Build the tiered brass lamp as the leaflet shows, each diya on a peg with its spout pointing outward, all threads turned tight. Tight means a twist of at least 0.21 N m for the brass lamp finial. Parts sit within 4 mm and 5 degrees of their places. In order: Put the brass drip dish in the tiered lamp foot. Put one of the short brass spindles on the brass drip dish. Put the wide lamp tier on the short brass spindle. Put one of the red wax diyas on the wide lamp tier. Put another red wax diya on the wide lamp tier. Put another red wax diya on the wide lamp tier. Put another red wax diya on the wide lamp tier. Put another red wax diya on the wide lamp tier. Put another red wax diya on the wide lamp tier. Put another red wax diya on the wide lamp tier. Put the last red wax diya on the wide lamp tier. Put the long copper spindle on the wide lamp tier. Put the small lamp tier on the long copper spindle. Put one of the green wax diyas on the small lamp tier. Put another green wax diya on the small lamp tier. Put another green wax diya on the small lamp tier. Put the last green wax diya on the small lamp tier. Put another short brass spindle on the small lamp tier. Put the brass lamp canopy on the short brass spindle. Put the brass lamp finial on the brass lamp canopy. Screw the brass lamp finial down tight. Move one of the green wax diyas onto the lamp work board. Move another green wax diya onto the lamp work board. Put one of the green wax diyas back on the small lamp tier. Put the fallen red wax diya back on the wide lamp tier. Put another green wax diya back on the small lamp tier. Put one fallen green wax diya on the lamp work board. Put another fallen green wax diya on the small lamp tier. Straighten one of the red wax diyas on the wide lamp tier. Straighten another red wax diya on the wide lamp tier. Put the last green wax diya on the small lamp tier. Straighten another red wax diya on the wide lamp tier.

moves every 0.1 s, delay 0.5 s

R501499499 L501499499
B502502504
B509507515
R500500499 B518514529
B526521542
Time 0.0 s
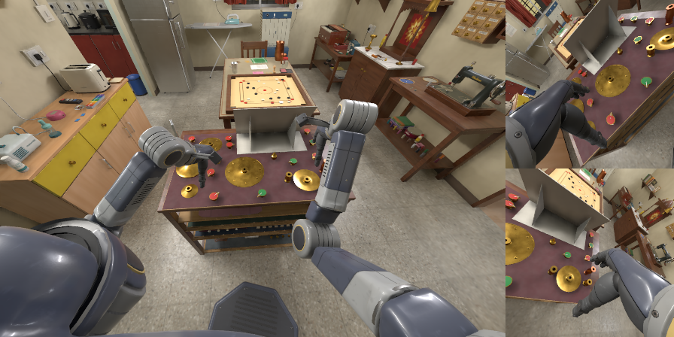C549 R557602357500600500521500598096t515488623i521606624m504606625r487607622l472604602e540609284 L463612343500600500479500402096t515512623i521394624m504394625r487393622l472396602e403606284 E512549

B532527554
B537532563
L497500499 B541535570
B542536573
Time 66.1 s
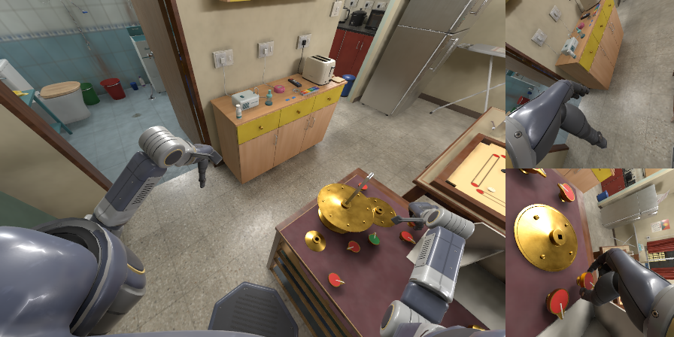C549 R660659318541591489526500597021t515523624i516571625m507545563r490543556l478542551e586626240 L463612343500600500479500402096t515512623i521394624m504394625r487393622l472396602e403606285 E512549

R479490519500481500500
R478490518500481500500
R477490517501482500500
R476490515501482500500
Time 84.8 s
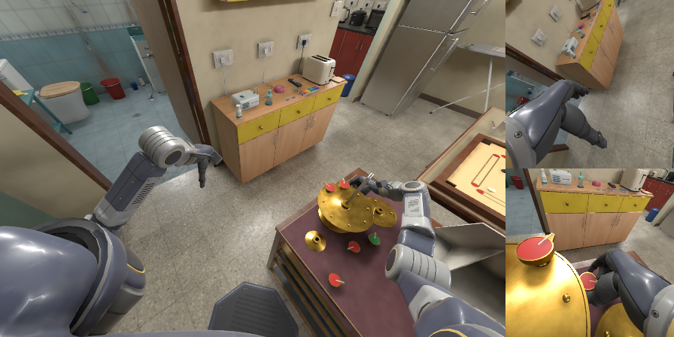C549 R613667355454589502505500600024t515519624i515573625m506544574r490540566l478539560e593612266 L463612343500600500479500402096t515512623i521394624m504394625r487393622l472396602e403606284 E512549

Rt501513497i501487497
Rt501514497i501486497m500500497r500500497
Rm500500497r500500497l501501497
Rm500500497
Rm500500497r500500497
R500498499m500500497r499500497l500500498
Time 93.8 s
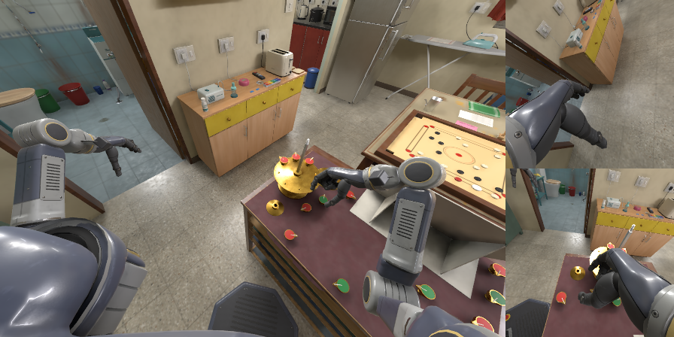C550 R555614318460589480456501590033t515514624i515580626m506544574r490540566l479539560e583625253 L386615356501600499487500401096t515512623i521394624m504394625r487393622l472396602e392599262 E512549

B489484490
hold
hold
hold
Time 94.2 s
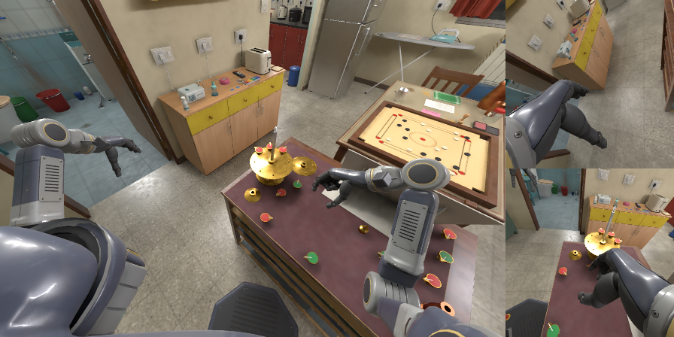C549 R554614319458589481457499590033t515514624i515580626m506544574r490540566l479539560e579625256 L386612356500600501487501401096t515512623i521394624m504394625r487393622l472396602e388600265 E512549

hold
hold
hold
hold
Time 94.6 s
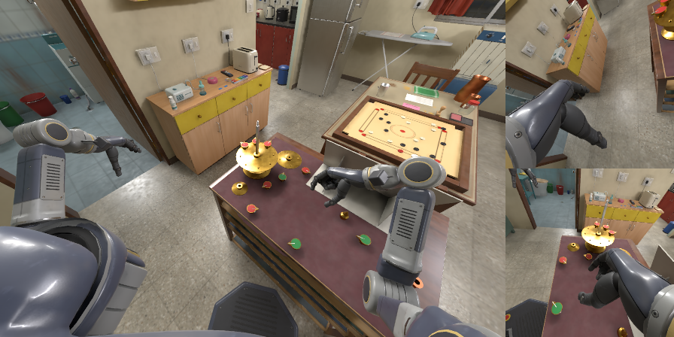C549 R553614320459589480457500590033t515514624i515580626m506544574r490540566l479539560e579625257 L385613357500600500487500401096t515512623i521394624m504394625r487393622l472396602e388600266 E512549

hold
hold
hold
R501501498 L501500498
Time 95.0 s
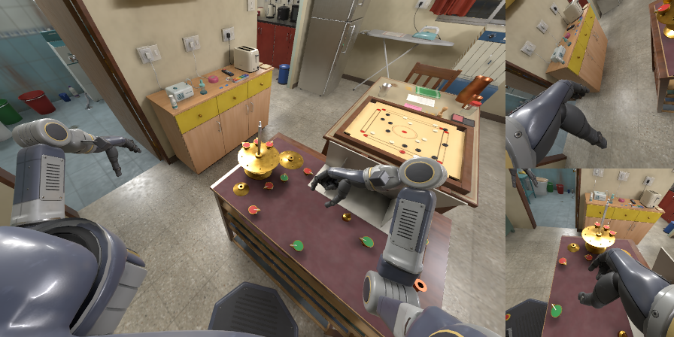C549 R554614319459589480457500590033t515514624i515580626m506544574r490540566l479539560e581625255 L386614356500600500487500401096t515512623i521394624m504394625r487393622l472396602e390600264 E512549

R501506498e500507500 L501505498e500507500
R501515498e501515501 L501514498e500515501
R501522499e500521500 L501522499e500522501
R501526500e498523498 L501526499e502524500
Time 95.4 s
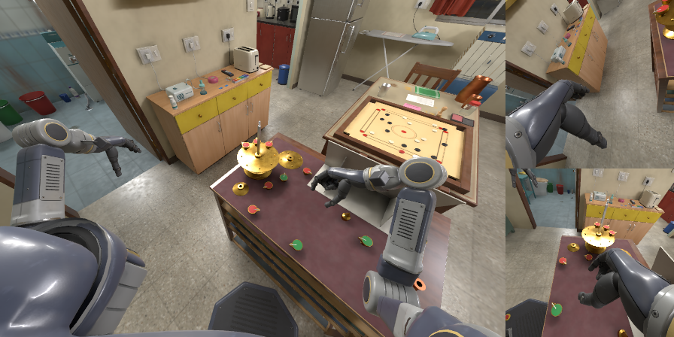C549 R554614319459589480457500590033t515514624i515580626m506544574r490540566l479539560e581625255 L386614357500600500487500401096t515512623i521394624m504394625r487393622l472396602e390600264 E512549

R501524499e498522498 L501524499e501523500
R501521498e500521500 L500520499e500521500
R501520498e500521500 L500519498e500520501
R500520499e500520501 L501519498e500520501
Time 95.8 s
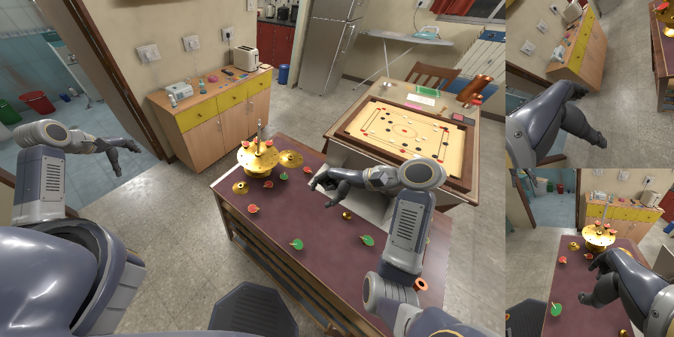C549 R554614319459589480456500590033t515514624i515580626m506544574r490540566l479539560e580625255 L386614357500600500487500401096t515512623i521394624m504394625r487393622l472396602e390600264 E512549

R500518499e501519502 L501517499e499519501
R501513499e503518504 L501513499e498517502
R501506499e503510504 L501506499e498509502
L501500499
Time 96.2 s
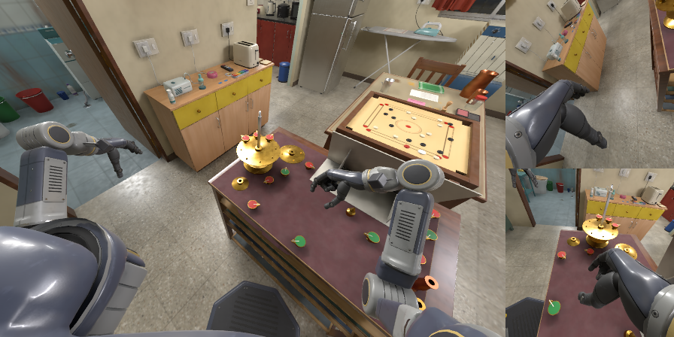C549 R554615319459589480457500590033t515514624i515580626m506544574r490540566l479539560e580626254 L386615357500600500487500401096t515512623i521394624m504394625r487393622l472396602e390601264 E512549

hold
hold
hold
R513502492i500501500e508500492
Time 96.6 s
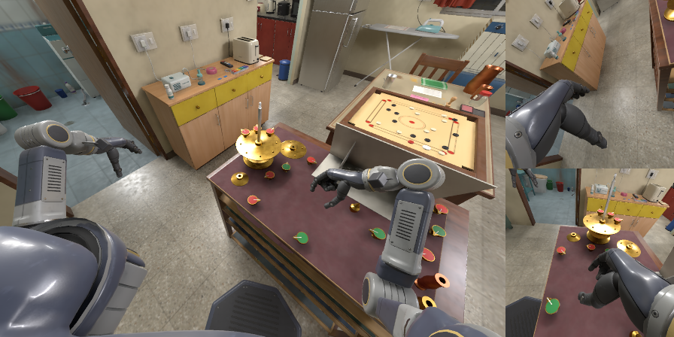C549 R554614319459589480457500590033t515514624i515580626m506544574r490540566l479539560e581625255 L386614356500600500487500401096t515512623i521394624m504394625r487393622l472396602e390600264 E512549

R526504485e516500483
R538505478e521498476
R545506474e523496472
R548507473e524494470
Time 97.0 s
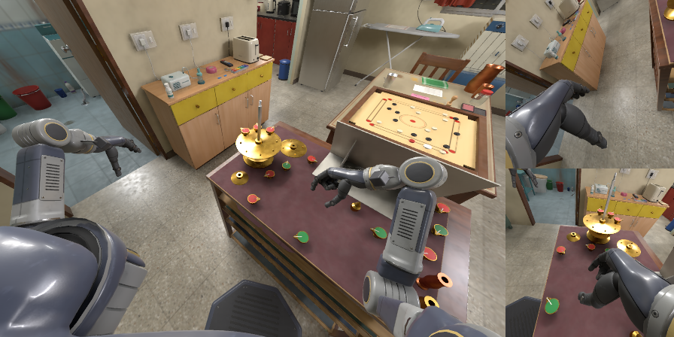C549 R554614319459589480457500590033t515514624i515580626m506544574r490540566l479539560e581625255 L386614357500600500487500401096t515512623i521394624m504394625r487393622l472396602e390600264 E512549

R549507473e525492469
R550507474500500499500e525488468
R550507475e525485467
R550507475500501499500e525481467
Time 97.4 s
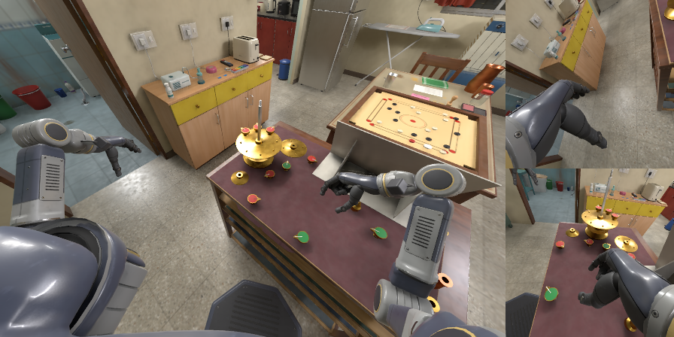C549 R564615314459589480457500590033t515514624i515580626m506544574r490540566l479539560e586625248 L386614356500600500487500401096t515512623i521394624m504394625r487393622l472396602e390600264 E512549

R550507476e525478467
R550507477501501498500e524474469
R550507478501501498500e521475475
R551507480501501498500e516480485
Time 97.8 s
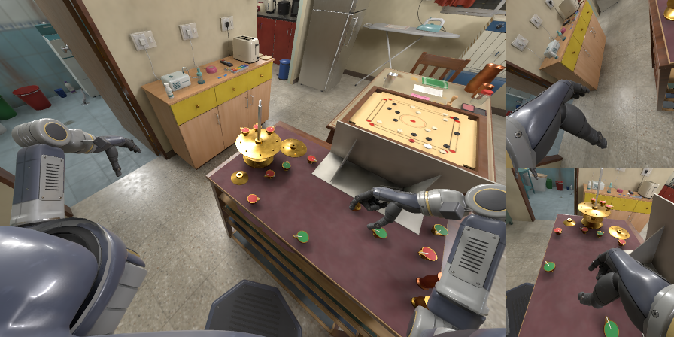C549 R585618302459589481457500590033t515514624i515580626m506544574r490540566l479539560e596621235 L386613357500600500487500401096t515512623i521394624m504394625r487393622l472396602e389599264 E512549

R551507482501502497500e513483494
R552507484501502496500e513483498
R552507486502502496500e514481502
R552507490502503495500e515480506
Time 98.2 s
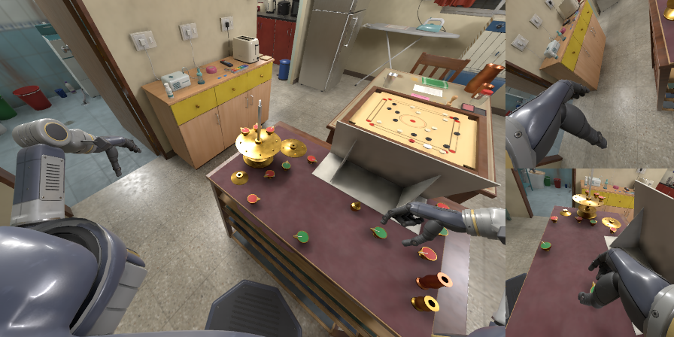C549 R606621292460590482458500591033t515514624i515580626m506544574r490540566l479539560e607612221 L386613357500600500487500401096t515512623i521394624m504394625r487393622l472396602e389600264 E512549

R553507494502504493500e516478509
R552508502503505492500
R550507510503505490500
R544506522503507488500
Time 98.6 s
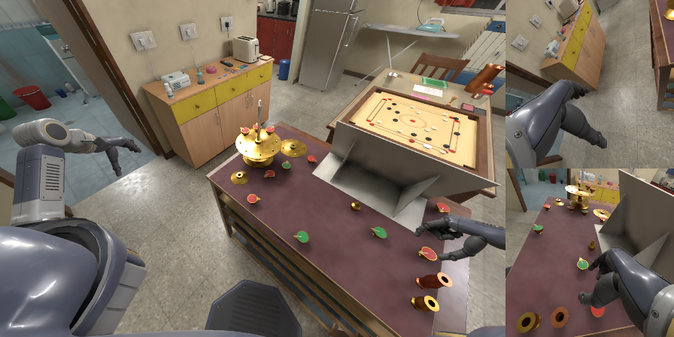C549 R629625285463592484460500592033t515514624i515580626m506544574r490540566l479539560e613603216 L386613357500600500487500401096t515512623i521394624m504394625r487393622l472396602e389599265 E512549

R538505533504508486500
R531504541504509485500
R527503546504509484500
R525503548503509484500
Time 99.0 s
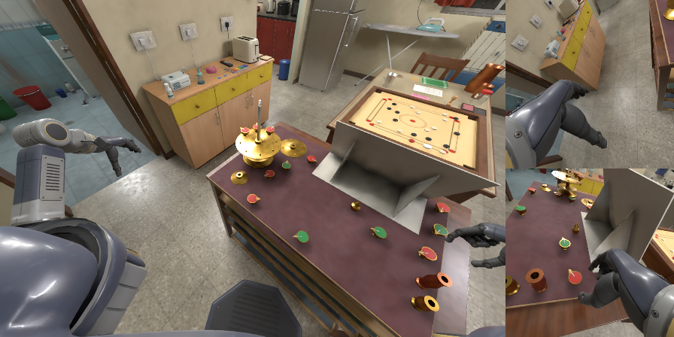C549 R652628283470595490466499594033t515514624i515580626m506544574r490540566l479539560e620594220 L386613357500600500487500401096t515512623i521394624m504394625r487393622l472396602e389600265 E512549

R522504548503510484500
R515506546502513487500
R508509541502514490500
R500513529501512494500
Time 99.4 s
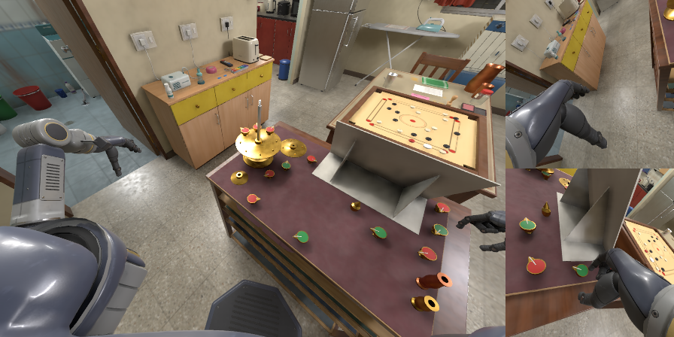C549 R670631295487599497476500597033t515514624i515580626m506544574r490540566l479539560e623588231 L386613357500600500487500401096t515512623i521394624m504394625r487393622l472396602e389600264 E512549

R494516517501509497500
R494511508501505499500
hold
hold
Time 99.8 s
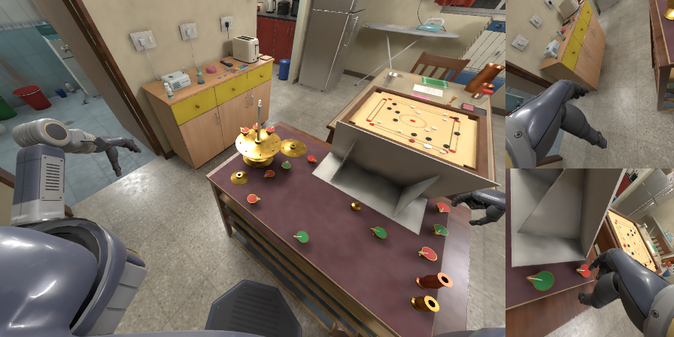C549 R681633315508600500492501600033t515514624i515580626m506544574r490540566l479539560e623587241 L386613357500600500487500401096t515512623i521394624m504394625r487393622l472396602e389599264 E512549

hold
hold
hold
hold
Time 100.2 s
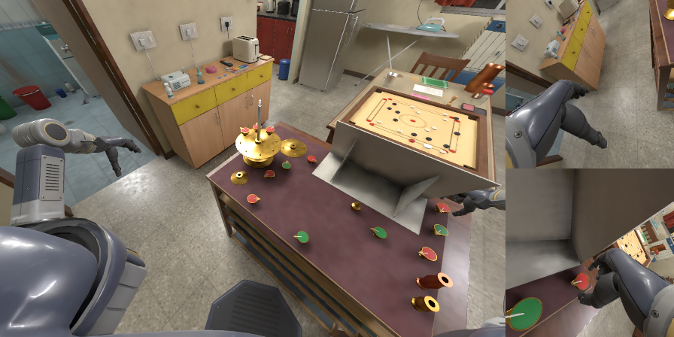C549 R680639324514599499505500600033t515514624i515580626m506544574r490540566l479539560e621591244 L386613356500600500487500401096t515512623i521394624m504394625r487393622l472396602e389599264 E512549

R498499499
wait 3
R501505500
R502511501
R501513500
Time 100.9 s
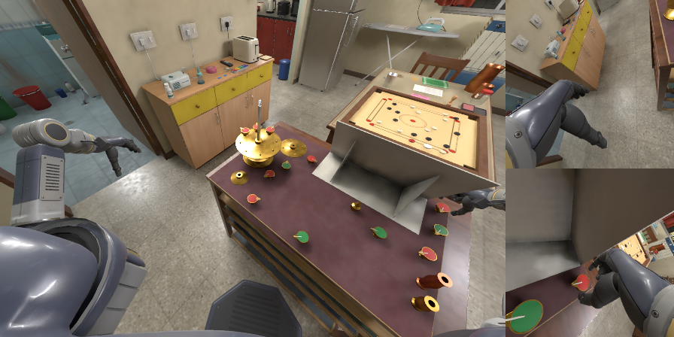C549 R680639324514599499505500600033t515514624i515580626m506544574r490540566l479539560e620591244 L386613357500600500487500401096t515512623i521394624m504394625r487393622l472396602e389600264 E512549

R500511499e499500501
R499507499
hold
hold
Rt501504500i500496500
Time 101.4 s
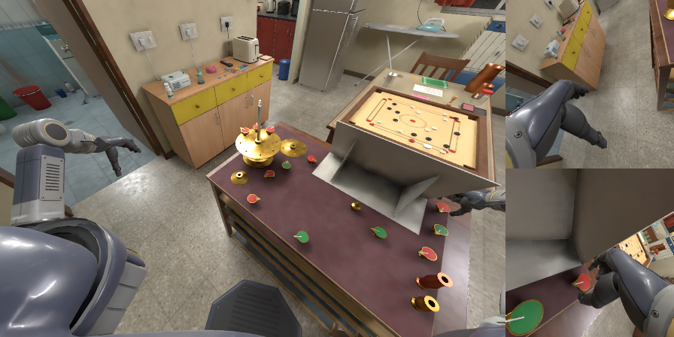C549 R680641325514599499505500600033t515514624i515580626m506544574r490540566l479539560e620591245 L386613357500600500487500401096t515512623i521394624m504394625r487393622l472396602e389600264 E512549

Rt501505500i500495500
Rt500505500
Rt500504500i500495500
Rt500504500i500495500
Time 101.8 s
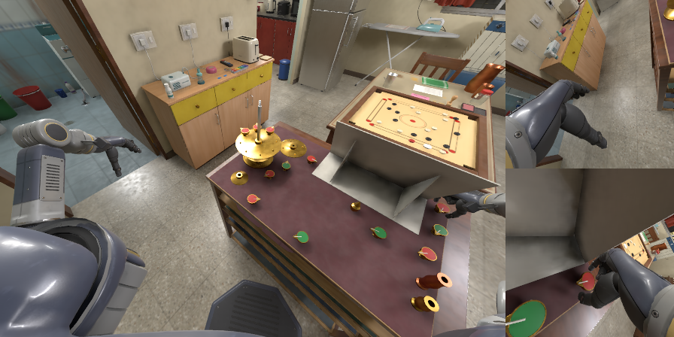C549 R681645325514599499505500600033t515514624i515580626m506544574r490540566l479539560e620592245 L386614357500600500487500401096t515512623i521394624m504394625r487393622l472396602e389600264 E512549

Ri500495500
Rt500504500i500495500
Rt500502499i500497499
Rt500507498i500492498m500500498r500500498l500500498
Rt501512497i501488497m500500497r500500497
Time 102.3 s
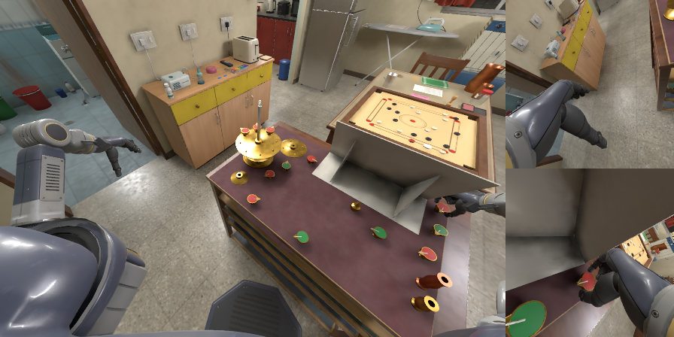C549 R680645325514599499505500600026t515519624i515575626m506544574r490540566l479539560e620592245 L386614357500600500487500401096t515512623i521394624m504394625r487393622l472396602e389600264 E512549

Rt501513498l501500497
Ri502488498m500500497r500500497
Rm500500497r500500497l501500498
Rm500500497l500500498
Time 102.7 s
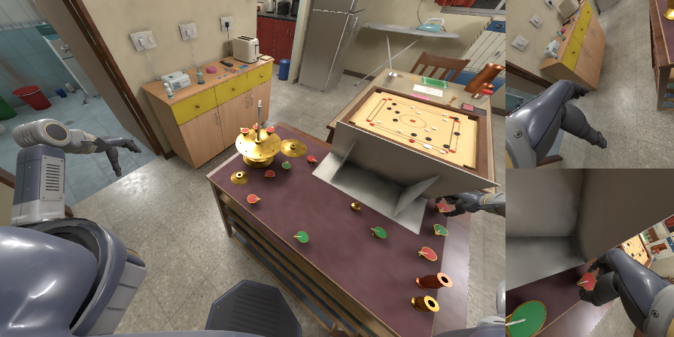C549 R680645325514599499505500600022t515520624i515571625m506544574r490540566l479539559e620592245 L386614357500600500487500401096t515512623i521394624m504394625r487393622l472396602e389600264 E512549

Rm500500497r500500497l500500498
R500498499
R501495499m500500497r500501497l500501498
R502492498
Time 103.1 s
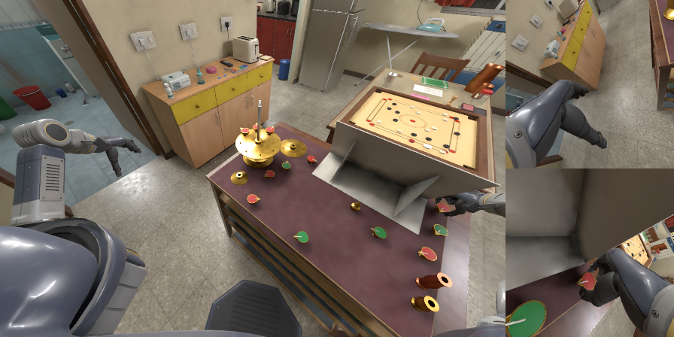C549 R680645325514599499505500600021t515522624i515571625m506544570r490540562l479539557e620592245 L386614357500600500487500401096t515512623i521394624m504394625r487393622l472396602e389600264 E512549

R507487493500496500500m500500497l500501498
R512481487500493500500
R513471481500491500500m500501498r499501499l500501498
R512462476500491500500
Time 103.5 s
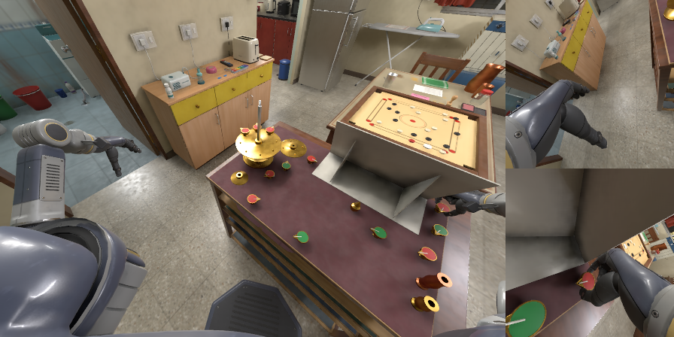C549 R681644324514599499505500600021t515522624i516571626m506544566r490540559l479540554e620592245 L386614357500600500487500401096t515512623i521394624m504394625r487393622l472396602e389600264 E512549

R504456472
R495454471r500501499
R491454470e506494468
R490453471
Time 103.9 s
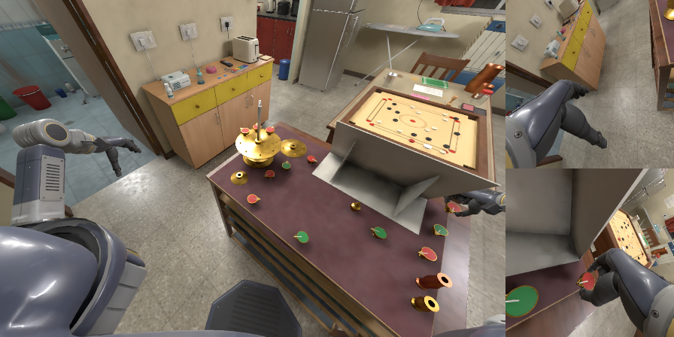C549 R685636320514599501496500600021t515522624i516571626m506544564r490541557l479541552e622586245 L386614356500600500487500401096t515512623i521394624m504394625r487393622l472396602e389600264 E512549

R489453472
R486454474
R479456477
R472458481e500492479
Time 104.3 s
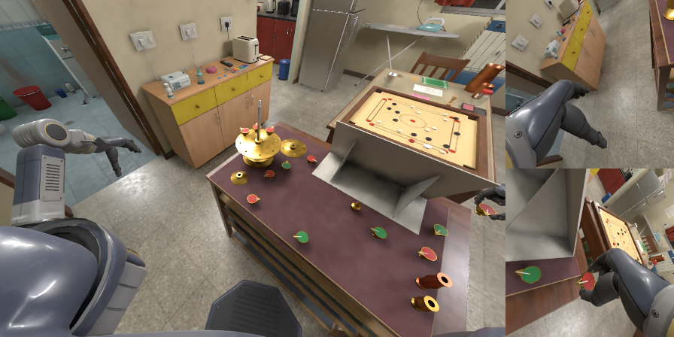C549 R685619310514599501492500600021t515522624i516571626m506545563r490542557l478542551e625583238 L386614356500600500487500401096t515512623i521394624m504394625r487393622l472396602e389600264 E512549

R463464487e499495480
R455471494e498500485
R450479502e497505491
R448487507e497507496
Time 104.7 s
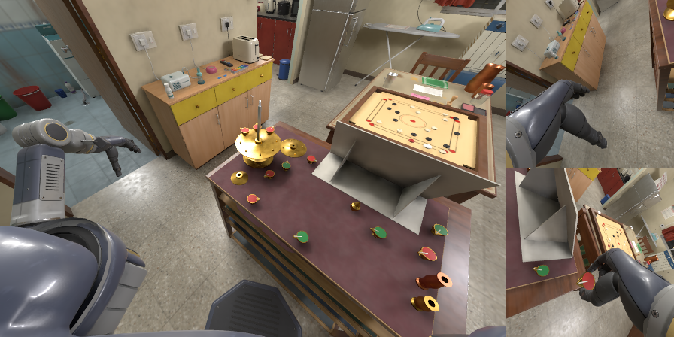C549 R680599298514599501492500600021t515522624i516571626m506545563r490542556l478542551e626579226 L386613357500600500487500401096t515512623i521394624m504394625r487393622l472396602e389600264 E512549

R447494511500499501500e498508500
R447497514e499507504
R447499515e500504507
R447499515
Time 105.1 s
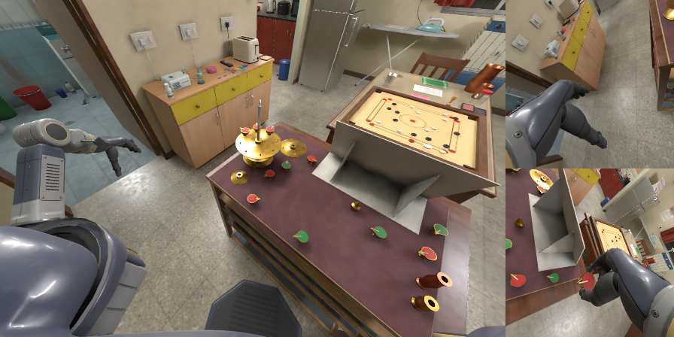C549 R663585294514599501492500600021t515522624i516571626m506545563r490542556l478542551e626578218 L386613357500600500487500401096t515512623i521394624m504394625r487393622l472396602e389600265 E512549

R447500515
R447499515
R448499515e503496521
R448499515e504491522
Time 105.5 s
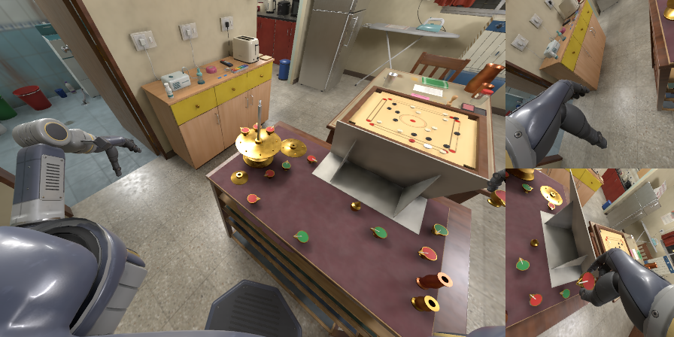C549 R640582299514599501491500600021t515522624i516571626m506545563r490542556l478542551e625581217 L386613357500600500487500401096t515512623i521394624m504394625r487393622l472396602e389600265 E512549

R448499515e504489527
R448499515e503488532
R448500515e501487537
R449500516e498485542
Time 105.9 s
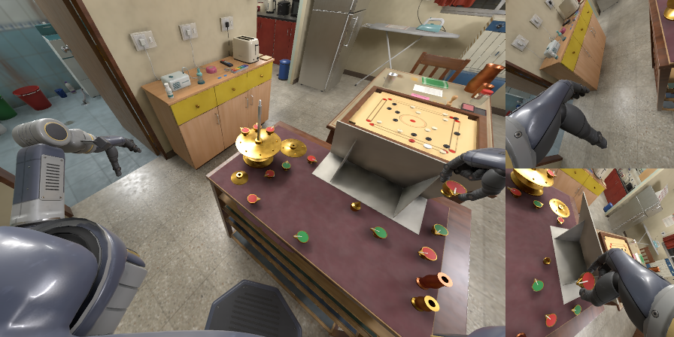C549 R614582307514599501491500600021t515522624i516571626m506545563r490542556l478542551e626582225 L386613357500600500487500401096t515512623i521394624m504394625r487393622l472396602e389599264 E512549

R449501517e495484545
R449502518e491484547
R450504520e486485549
R452505522e482488548
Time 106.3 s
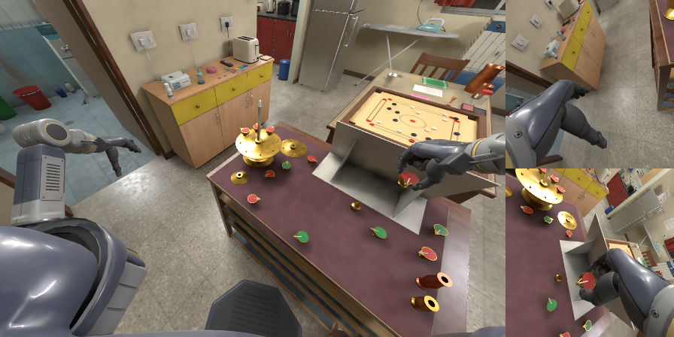C549 R594582313514599501491500600021t515522624i516571626m506545563r490542556l478542551e627578234 L386614357500600500487500401096t515512623i521394624m504394625r487393622l472396602e389600264 E512549

R453506524e477489547
R453507525e473490545
R455509527e471493541
R456510528e468495538
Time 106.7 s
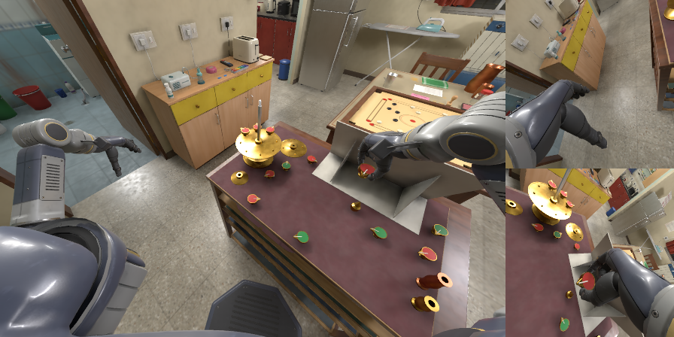C549 R572583321514599501491500600021t515522624i516571626m506545563r490542556l478542551e625571253 L386614357500600500487500401096t515512623i521394624m504394625r487393622l472396602e389599264 E512549

R458511529e467496534
R459512530
R460512531
R460513532
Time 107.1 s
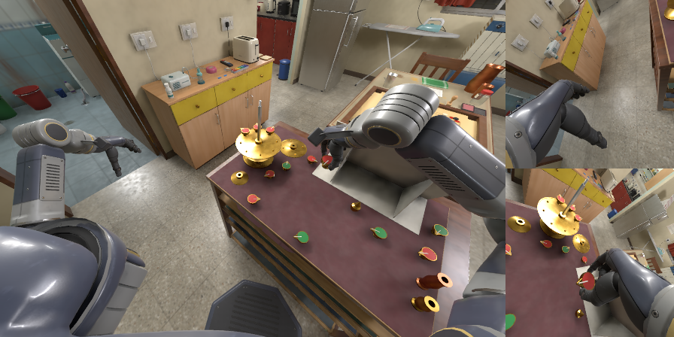C549 R551586333514599501491500600021t515522624i516571626m506545563r490542556l478542551e615565274 L386614356500600500487500401096t515512623i521394624m504394625r487393622l472396602e390600264 E512549

R460513532e460501522
R460513531e459500519
R460512532e458499516
R461513532
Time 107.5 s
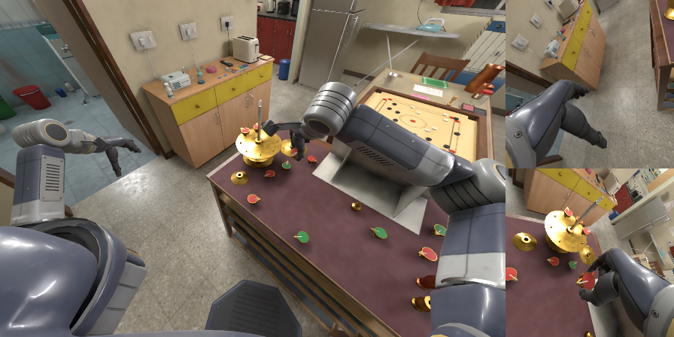C549 R533592346514599501491501600021t515522624i516571626m506545563r490542556l478542551e600563290 L386614356500600500487500401096t515512623i521394624m504394625r487393622l472396602e390600264 E512549

R461512532
R462514532501499501500
R472518532501496501500
R484523529501493500500
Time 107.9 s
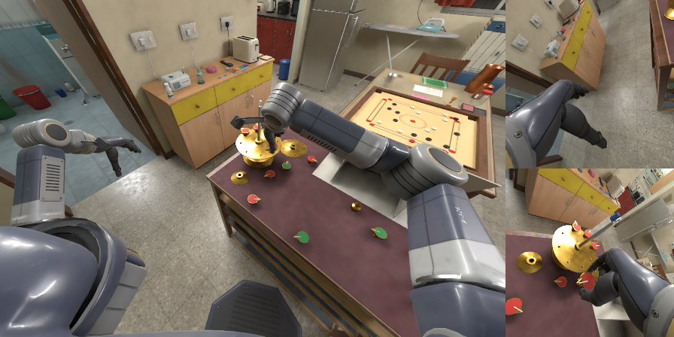C549 R515598361514599501491501600021t515522624i516571626m506545563r490542556l478542551e582564300 L386614356500600500487500401096t515512623i521394624m504394625r487393622l472396602e390600264 E512549

R495524518
R501522507501498501500
R503513501e501503500
Re501499500
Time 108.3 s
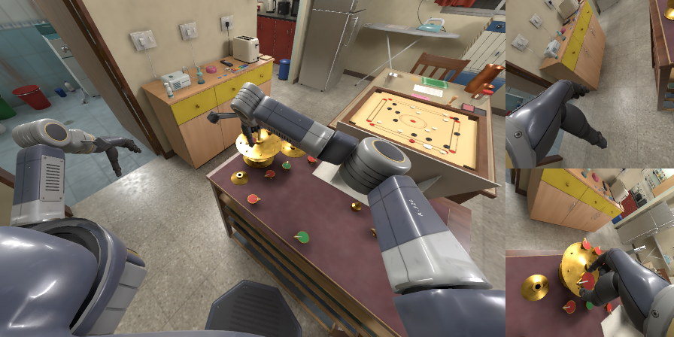C549 R497604375514599501490501600021t515522624i516571626m506545563r490542556l478542551e561564305 L386614356500600500487500401096t515512623i521394624m504394625r487393622l472396602e390600264 E512549

hold
hold
hold
hold
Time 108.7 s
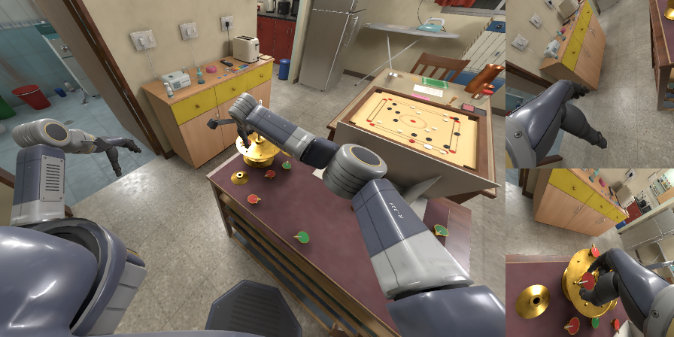C549 R494614382514599502484500599021t515522624i516571626m506545563r490542556l478542551e553568304 L386614356500600500487500401096t515512623i521394624m504394625r487393622l472396602e390600264 E512549

R502499498
R503499498t502512498r500501499
hold
hold
hold
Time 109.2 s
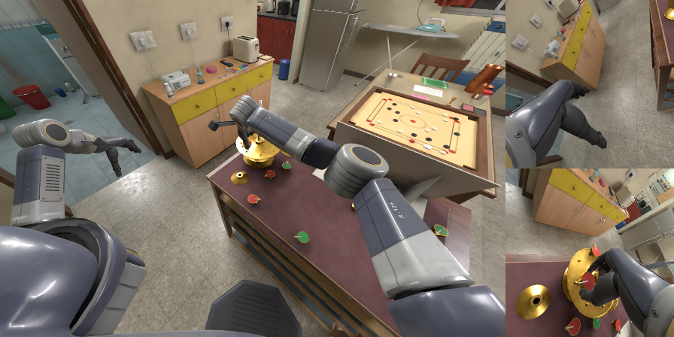C549 R495614382513599502484500599021t515522624i516571626m506545563r490542556l478542551e554568305 L386614356500600500487500401096t515512623i521394624m504394625r487393622l472396602e390600264 E512549

R498506498500498500500
R497513497
R498514498500499500500
R500511498t500509498i500491498
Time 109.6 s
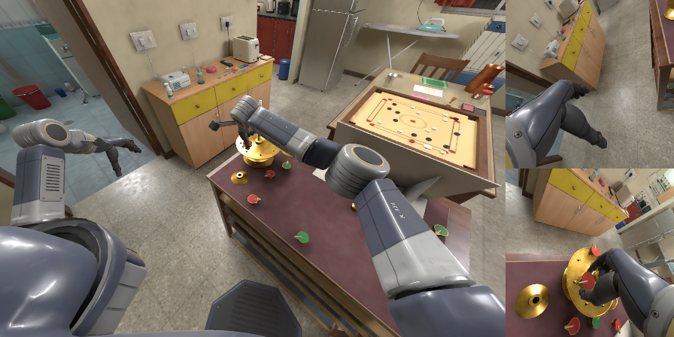C549 R495614382513599502484500599021t516522624i516571626m506545563r490543556l478542551e554568305 L386614356500600500487500401096t515512623i521394624m504394625r487393622l472396602e390600264 E512549

R501506498t500503500i500497500
Rt500499500i500501500
Rt500498500i501502500
Rt500497500i500503500
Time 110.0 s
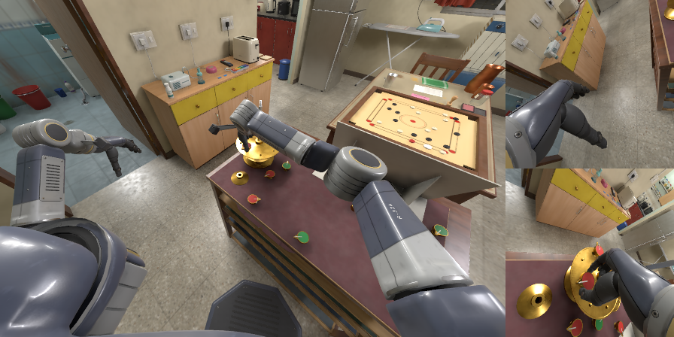C549 R494618382514599502483500598021t516522624i516571626m506545563r490543556l478542551e554569304 L386614356500600500487500401096t515512623i521394624m504394625r487393622l472396602e390600264 E512549

R501500499t500496500i500504500
Rt500495500i500506500m500499505r500498504l500499504
Rm500500506r500499504l500499503
Rt499497500m500500506r500498507l501498506
Ri499501500m500500506r500499505l500500503
